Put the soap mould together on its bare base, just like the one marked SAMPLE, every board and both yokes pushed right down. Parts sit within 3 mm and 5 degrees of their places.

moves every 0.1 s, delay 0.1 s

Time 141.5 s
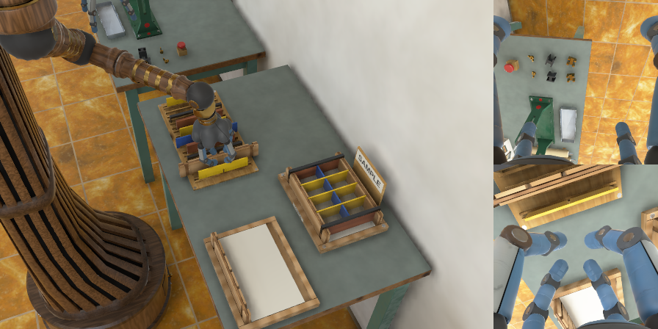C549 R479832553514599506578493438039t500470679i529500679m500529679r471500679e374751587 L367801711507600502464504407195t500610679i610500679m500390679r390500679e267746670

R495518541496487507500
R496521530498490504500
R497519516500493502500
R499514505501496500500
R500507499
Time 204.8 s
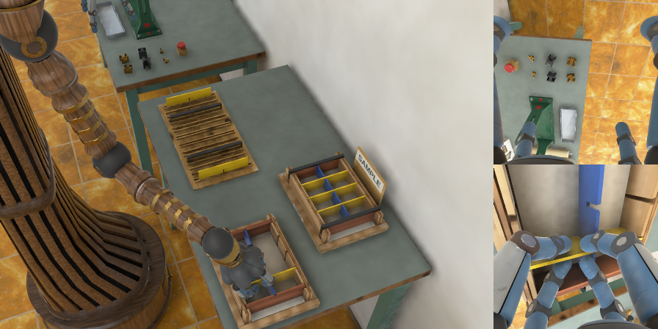C549 R509852445538591513585471457023t500478679i522500679m500522678r478500679e405787505 L368801711507600502464504407195t500610679i610500679m500390679r390500679e267746670

R495467514i499500500e488502501
R491474527t500502500i497500500m500498501r503500500
R488484531498500500500t500503499i495500498m500496499r505500498
R489491530497500500500t500502500i498500500m500498500r502500500
R489495530497500500500e459501468
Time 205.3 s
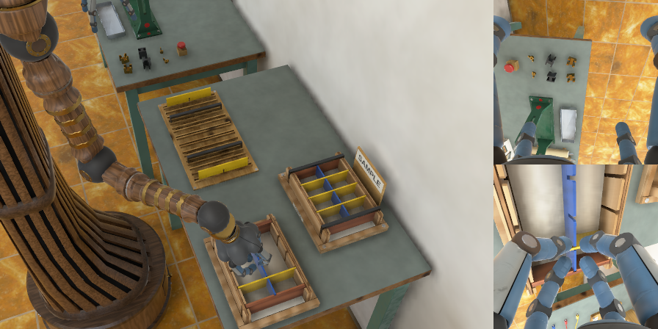C549 R506837455538592511585470457021t500480679i520500679m500520679r480500679e391789500 L368801711507600502464504407195t500610679i610500679m500390679r390500679e267746670

R488497535496500500500e461498468
R485499543494501499500e461496468
R483500550493501499500e467495473
R481500554494501499500e477495480
R481499555e485496486
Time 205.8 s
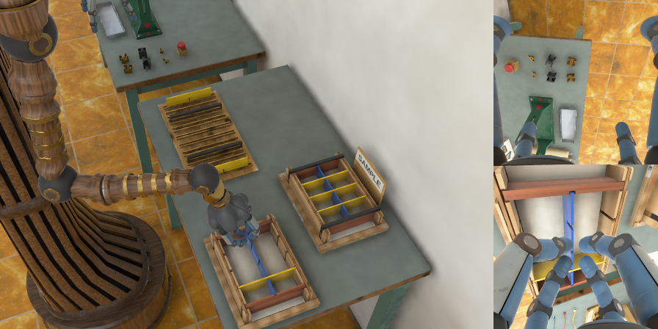C549 R499835477539592499584465459019t500481679i520500679m500519679r480500679e370788484 L367801711507600502464504407195t500610679i610500679m500390679r390500679e267746670

R481500554502499500500e490497491
R482500553505498501500e494498495
R482500552506498501500e496499497
R482500552507498501500e498499499
R482501553507498502500e499500500
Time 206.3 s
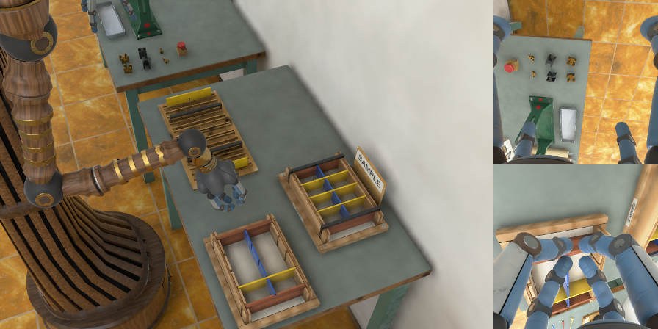C549 R490835508539592501584465459019t500481679i520500679m500519679r480500679e364786479 L367801711507600502464504407195t500610679i610500679m500390679r390500679e267746670

R482500553508498502500
R482501552507499501500
R482503552506499500500
R482506553
R483510549502499500500
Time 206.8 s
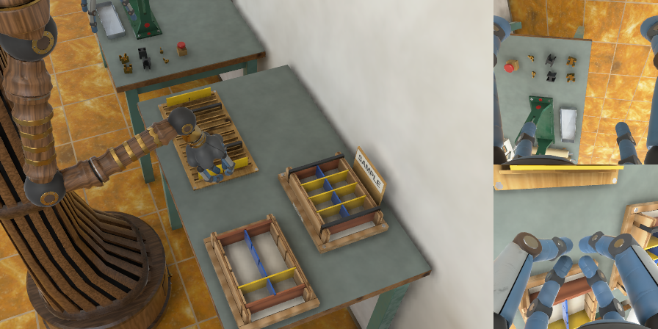C549 R480836539538592513586471457019t500481679i520500679m500519679r480500679e364786480 L367801711507600502464504407195t500610679i610500679m500390679r390500679e267746670

R486515541
R489518530
R494517516
R497513505501500499500
hold
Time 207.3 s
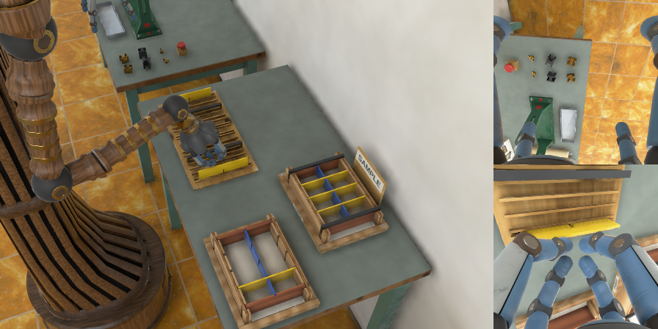C549 R474844560538592514586471457019t500481679i520500679m500519679r480500679e367788484 L367801711507600502464504407195t500610679i610500679m500390679r390500679e267746670

R499501498
hold
hold
R500506498e503500497
R499513498
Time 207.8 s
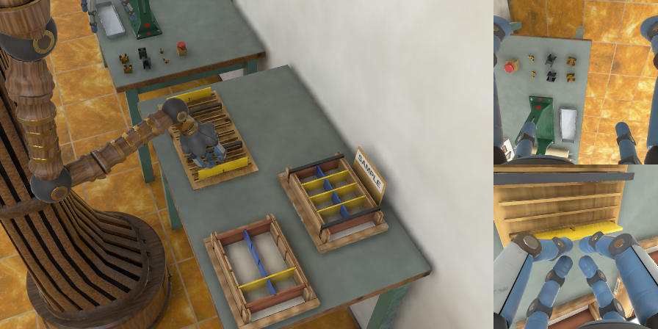C549 R474846560538591515586471457019t500481679i520500679m500519679r480500679e367787484 L367801711507600502464504407195t500610679i610500679m500390679r390500679e267746670

R499518499
R500520499
R499519499
R499517499t500503500i496500500m500498500r503500500
R499512498t500505500i494500500m500495500r506500500
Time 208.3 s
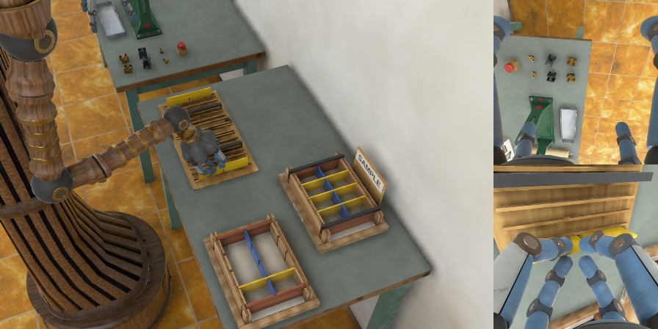C549 R474856560538591515586471457019t500481679i520500679m500519679r480500679e367787483 L367801711507600502464504407195t500610679i610500679m500390679r390500679e267746670

R499507498t500505500
R499503499t500505500i494500499m500495500r506500499
Rt500501499i497500498m500498499r503500498
R500501499t500505497i491500495m500492495r509499495
Rt500509494i485501491m501485491r515499491
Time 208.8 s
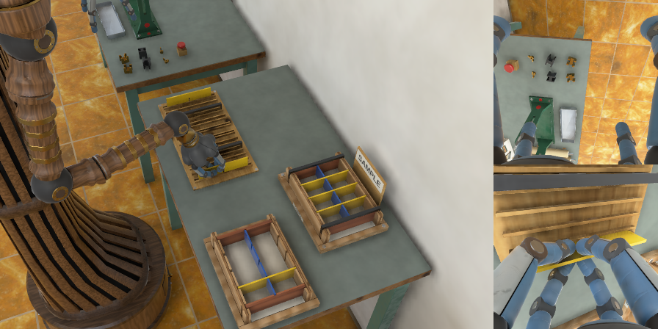C549 R474859560538591515585471457010t500486680i514500680m500516680r485501680e367787483 L367801711507600502464504407195t500610679i610500679m500390679r390500679e267746670

Rt500512493i482501489m501482489r518499489
Ri484501490m501484491r517498490
R499497498m502485491
R499488498t500510494i485502491
R500477498r516497490
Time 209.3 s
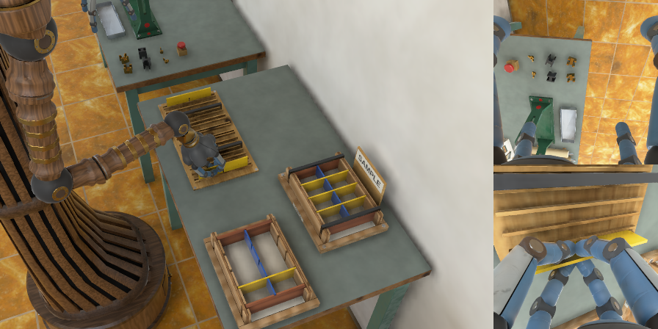C549 R474859560538591515586471457007t500487678i512499678m499513678r487501678e367787483 L367801711507600502464504407195t500610679i610500679m500390679r390500679e267746670

R501460496
R503447490
R508451474
R513463459e497498492
R516478448e495497489
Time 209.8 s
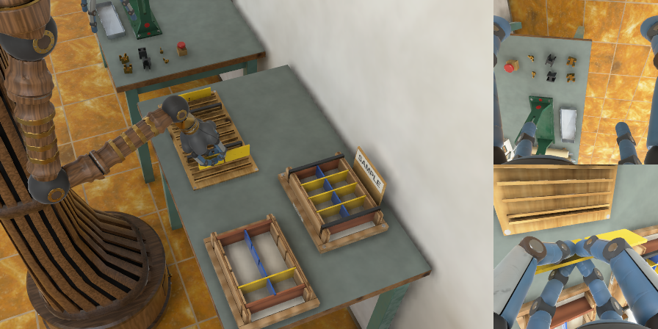C549 R477836552539591515585471457007t500487678i512499678m499513678r487501678e365787482 L367801711507600502464504407195t500610679i610500679m500390679r390500679e267746670

R517490442i485503491m503485491r516496491e493497490
R518497440e493497493
R518499440e495498495
R518500440e498499497
R518500440e501500500
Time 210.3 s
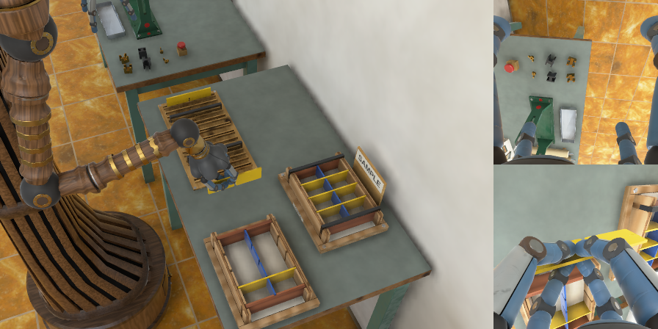C549 R486832520538591515586471457007t500487678i512499678m499513678r487501678e362786477 L367801711508600502464504407195t500610679i610500679m500390679r390500679e267746670

R518499440r516495490e505501504
R518500440e509502507
R518500440e513503510
R517501440e518505514
R518503441e525506519
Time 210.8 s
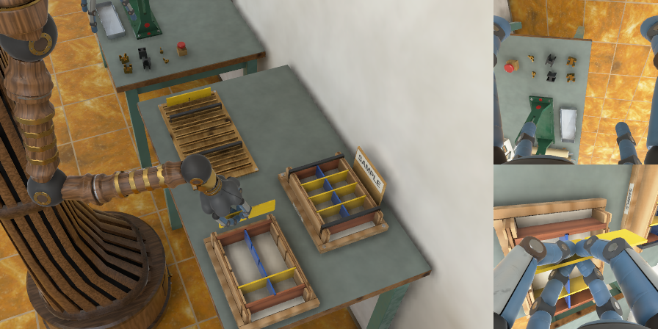C549 R496832487538591516586471457007t500487678i512499678m499513678r487501678e366787480 L367801711507600502464504407195t500610679i610500679m500390679r390500679e267746670

R518506443e532505525
R515511450i485504491m504485491r516494490e534504528
R512515459e533502527
R507516475e521501517
R502514490e507500505
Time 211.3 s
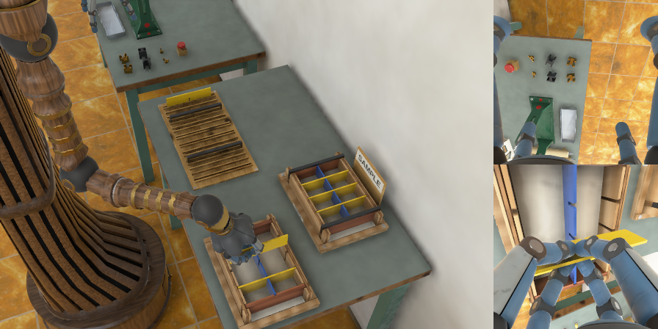C549 R504838461538591516586472457007t500487678i512499678m499513678r487501678e383789494 L368801711507600502464504407195t500610679i610500679m500390679r390500679e267746670

R499508496e499500499
Re499500498
Ri485505492r516493491
hold
R500501499
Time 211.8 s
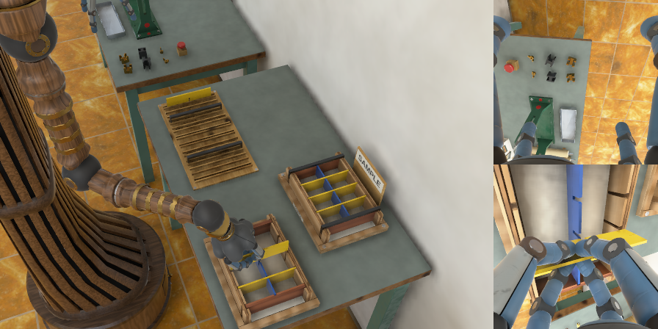C549 R504841459538591515586471457007t500487678i512499678m499513678r487501678e385789496 L367801711508600502464504407195t500610679i610500679m500390679r390500679e267746670

R500503499
R499504499501500500500
R498504499
R499504499
R499505499t499511494i485505491m505485491r516492490
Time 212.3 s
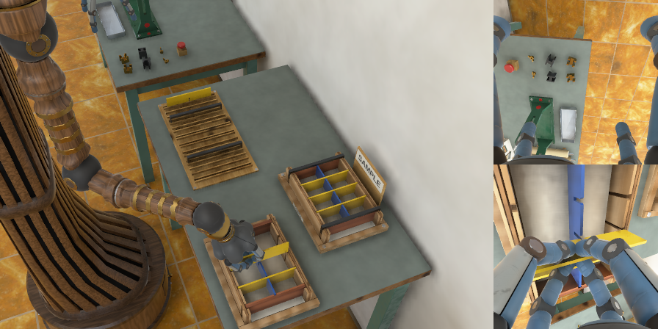C549 R504843459538591515586471457007t500487678i512499678m499513678r487501678e385789495 L367801711507600502464504407195t500610679i610500679m500390679r390500679e267746670

R500505499
R500504499
R499504499
hold
hold
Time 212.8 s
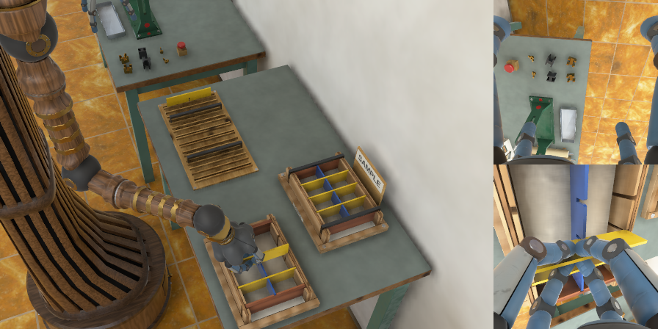C549 R504846459538591515586471457007t500487678i512499678m499513678r487500678e384789495 L367801711507600502464504407195t500610679i610500679m500390679r390500679e267746670

hold
R500503499
R500508499
R499513499
R499516499
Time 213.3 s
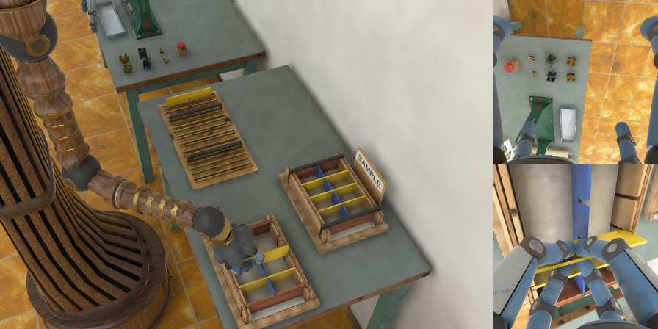C549 R504848459538591515586471457007t500487678i512499678m499513678r487500678e384789495 L367801711507600502464504407195t500610679i610500679m500390679r390500679e267746670

R499516499t499511493i485506491m506485491r516491490
R499515499500500500500
R499512499
R500509499
hold
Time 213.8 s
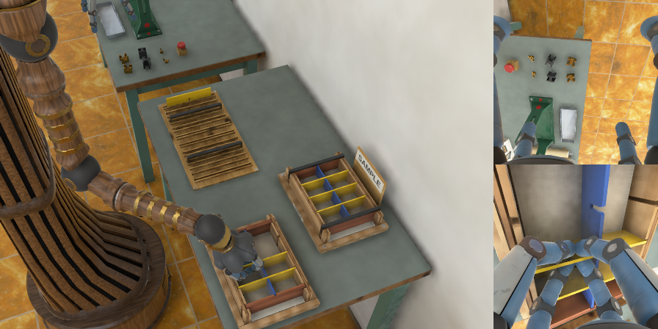C549 R504856459538591516586471457007t500487678i512499678m499513678r487500678e384789495 L367801711507600502464504407195t500610679i610500679m500390679r390500679e267746670

R499503499
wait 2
R499502499t499505497i492503496m503492496r508496496
R499500499t500501500i499500500m500499500r501500500
Rt500499500i501500500m500501500r499500500
Rt500499500i502500500m500502500r499500500
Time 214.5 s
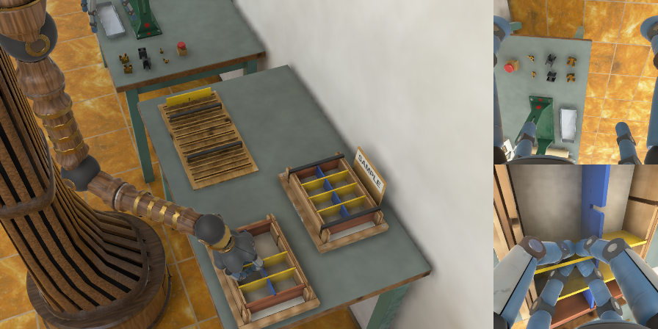C549 R504856459538591515586471457008t500486678i513499679m499514678r486501679e384789495 L367801711507600502464504407195t500610679i610500679m500390679r390500679e267746670

Rt500498499i502501499m501502499r498499499
Rt500497499i503501499m501503499r497499499
Rt500493500i508501500m501506500r493498500
Rt500493501i509501501m501507501r493498501
Rt500496501i506501501m501504501r495499501
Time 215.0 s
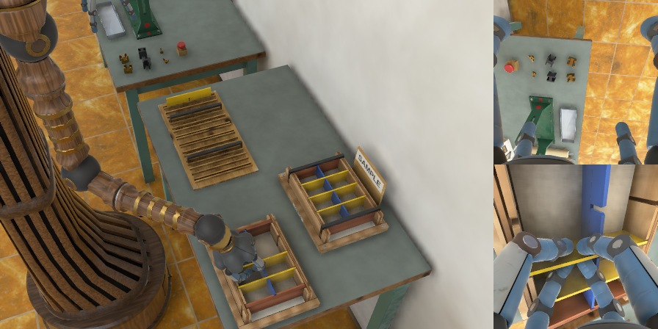C549 R504856459538591515586471457018t500481678i518499678m499519677r481500678e384789495 L367801711507600502464504407195t500610679i610500679m500390679r390500679e267746670

Ri502500501r499500501
R500498499
R500491499
R499482499
R499472499
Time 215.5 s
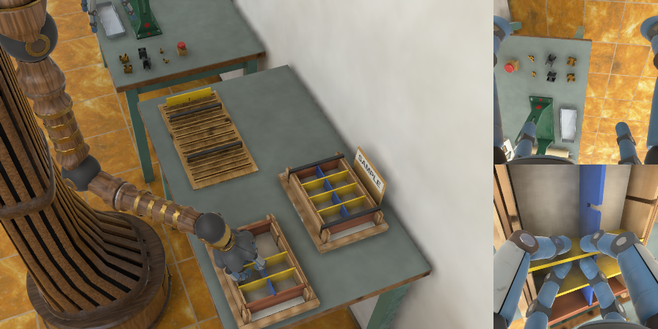C549 R504853459538591515586471457024t500478678i522500679m500522678r479500679e384789495 L367801711507600502464504407195t500610679i610500679m500390679r390500679e267746670

R498466501
R495467514m500500501e488499488
R489473530t500502501i498500500m500498501r502500500
R484482543499500500500t500502499i496500498m500497499r504500498
R480490552498500500500t500506497i490500495m500491495r510500495
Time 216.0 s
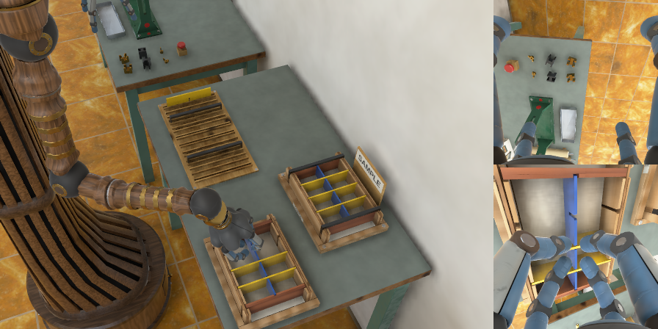C549 R501837469538591514585471457023t500479679i521500679m500521679r479500679e377789489 L368801711507600502464504407195t500610679i610500679m500390679r390500679e267746670

R479495556498500500500t500501500i499500500m500499500r501500500
R479498557498500500500r498500501
R479500558498500500500e483495485
R479500557e489496488
R479500556500499500500e495498495
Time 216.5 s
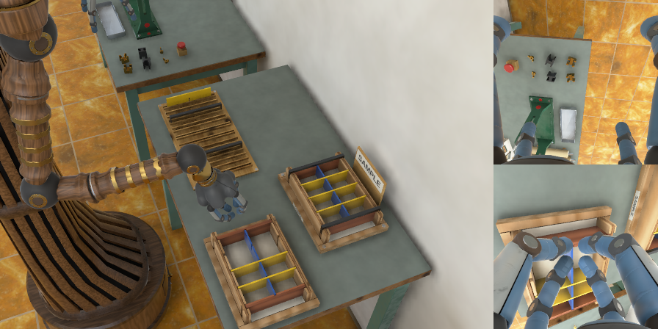C549 R490835500538592508585468458019t500481679i519500679m500519679r481500678e362785477 L367801711507600502465504407195t500610679i610500679m500390679r390500679e267746670

R479501555500499501500e499500500
R479500555501499502500e503501503
R479500555503499502500e505502505
R480500555505499502500e505502506
R480499555506499503500e507503508
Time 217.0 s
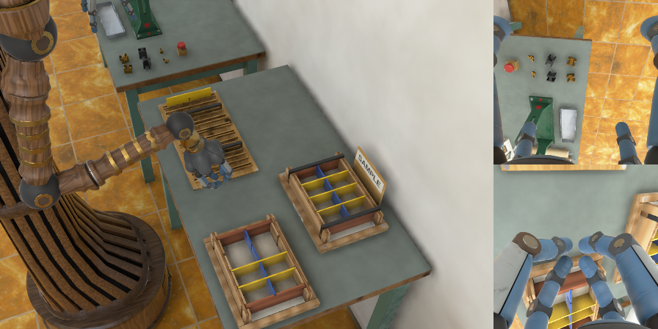C549 R479835532537592510586471458019t500481679i519500679m500519679r481500678e361785477 L367801711507600502464504407195t500610679i610500679m500390679r390500679e267746670

R479499555506498503500
R479500554506498503500
R480500554506499503500
R480500554506499503500
R480499555506498503500
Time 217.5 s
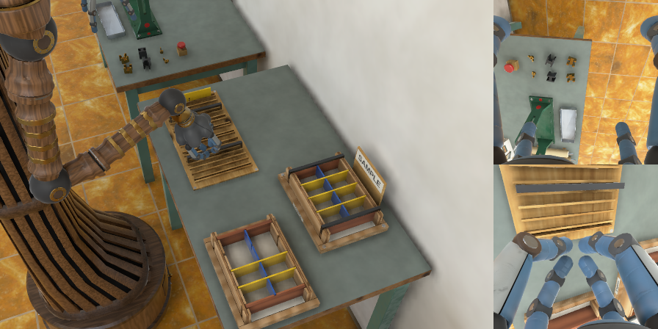C549 R468835564532593521588479457019t500481679i519500679m500519679r481500678e366787483 L367801711507600502464504407195t500610679i610500679m500390679r390500679e267746670

R479499555505498503500
R479499555504499502500
R479499554
R479499554500500499500
R478499555498500498500
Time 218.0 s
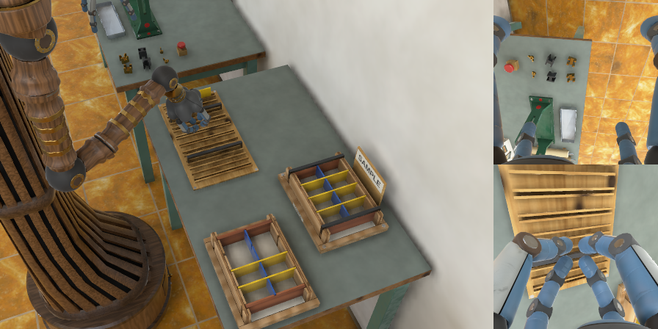C549 R457835596529592526589485457019t500481679i519500679m500519679r481500678e374789495 L367801711507600502464504407195t500610679i610500679m500390679r390500679e267746670

R478499556497501497500
R479499556497501496500
R479500555497500496500
R478501555496501496500
R478503555497501496500
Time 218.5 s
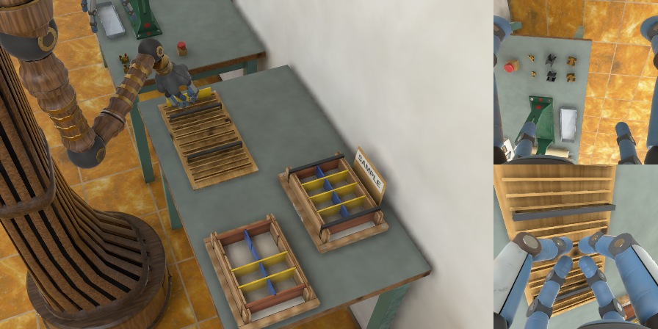C549 R447836628535592519587475457019t500481679i519500679m500519679r481500678e384789515 L367801711507600502464504407195t500610679i610500679m500390679r390500679e267746670

R479507553498500497500e509488548
R482513545499500498500
R485517535
R492518519
R496515506
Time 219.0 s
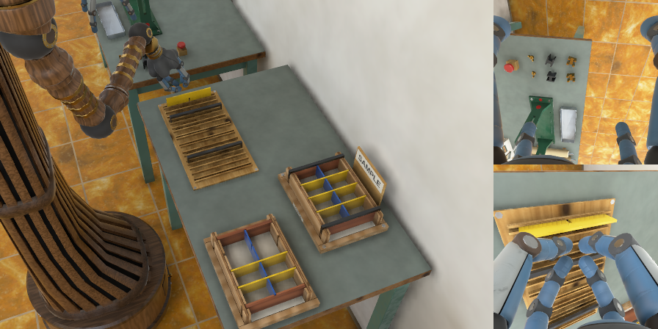C549 R438843654540591514585469457019t500481679i519500679m500519679r481500678e390783539 L367801711507600502464504407195t500610679i610500679m500390679r390500679e267746670

R499508500
hold
R500500498500500500500
hold
R500499499
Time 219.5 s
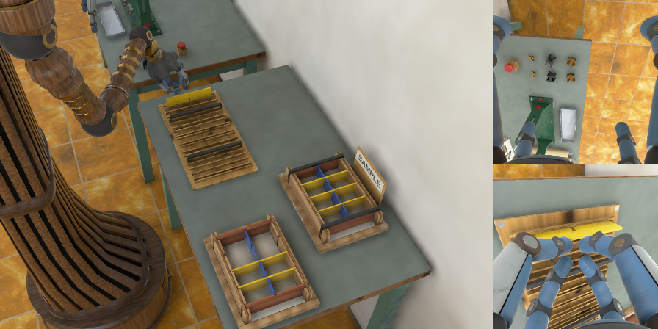C549 R438846655540591515585470457019t500481679i519500679m500519679r481500678e390782541 L367801711507600502464504407195t500610679i610500679m500390679r390500679e267746670

hold
hold
R500499497
R500498497
hold
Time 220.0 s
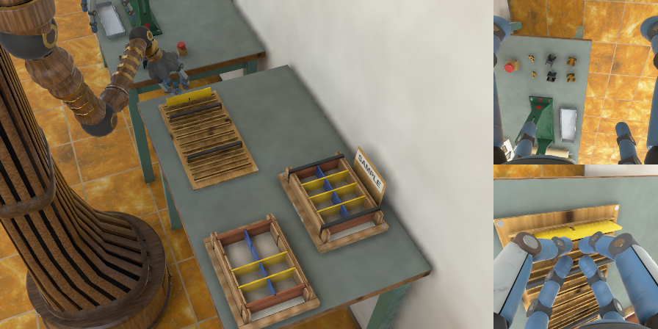C549 R438846654540591515585470457019t500481679i519500679m500519679r481500678e390782541 L367801711507600502464504407195t500610679i610500679m500390679r390500679e267746670

hold
hold
R500506499
R500513499
R500518499
R499520499
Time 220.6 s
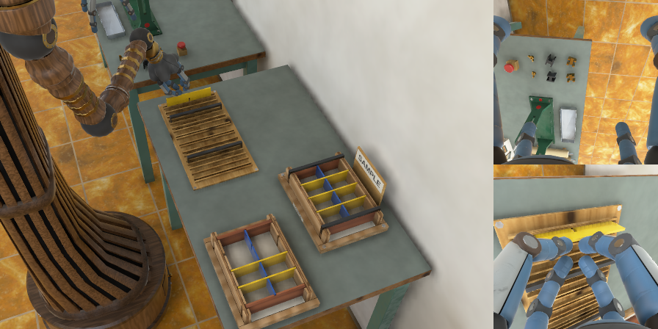C549 R438849654540591515585470457019t500481679i519500679m500519679r481500678e390782541 L367801711507600502464504407195t500610679i610500679m500390679r390500679e267746670

R499519498
R499517498t500503500i497500500m500497500r502500500
R499512499t500505500i495500500m500495500r504500500
R499507499t500505500m500495500
R500503499t500505500i495500500m500494500r505500500
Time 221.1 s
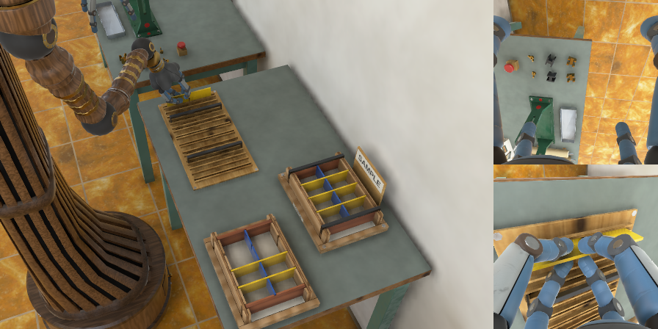C549 R438859654540591515585470457015t500483679i517500679m500518679r482500679e390782542 L367801711507600502464504407195t500610679i610500679m500390679r390500679e267746670

Rt500500499i497500500m500499499r500500501
Rt500504497i493501496m500492495r506500496
Rt500509495i487501492m501486491r512499492
Rt500512493i483501489m501482489r517499489
Ri485501490m502483490
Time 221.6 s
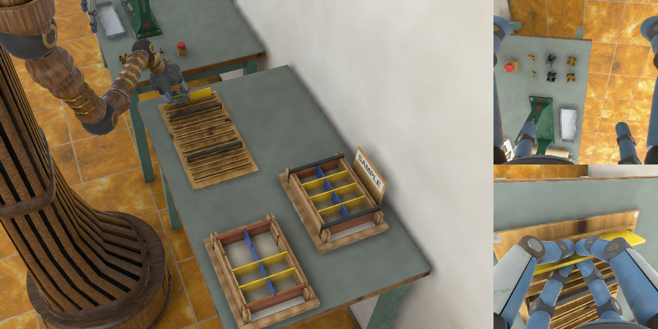C549 R438860655540591515585470457008t500486678i513499678m499514678r486501678e390782542 L367801711507600502464504407195t500610679i610500679m500390679r390500679e267746670

R499497498
R499488498i486501491
R500475498r514498492
R501458495i486502492
R503447489
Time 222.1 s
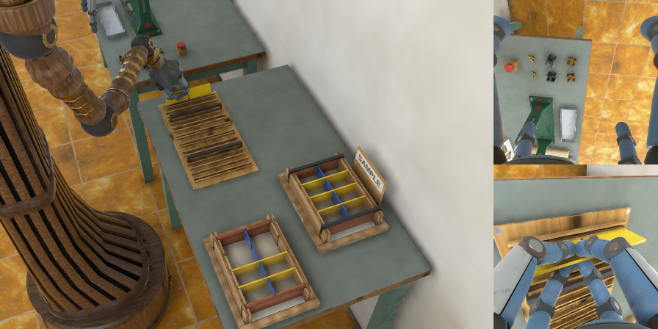C549 R438852654539591515585470457006t500487677i512499677m499513678r486501677e390782541 L367801711507600502464504407195t500610679i610500679m500390679r390500679e267746670

R509450474
R515462458
R519478447
R520491442m503484491r514497492
R520498440
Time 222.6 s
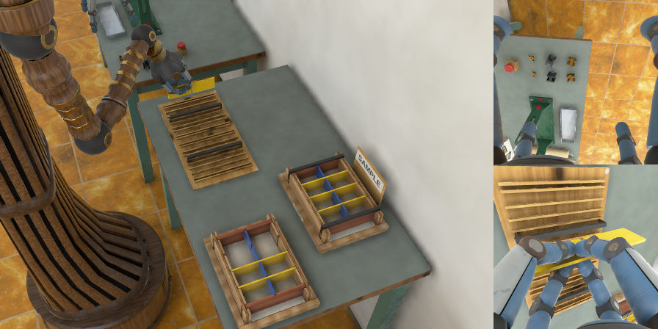C549 R445832634539591516586471457006t500487677i512499678m499513678r486501677e387786527 L367801711508600502464504407195t500610679i610500679m500390679r390500679e267746670

R521499440
R521500440
R521500440
R520500440i486503491r514496491
R520500440
